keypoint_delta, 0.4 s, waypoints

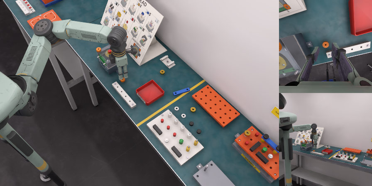R -118 1072 844, 0 100 0, 34 0 -94, 38. Base. Camera 1144, -2 83 56, 100 3 0

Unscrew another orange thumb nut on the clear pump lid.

R494431516548499497454499503
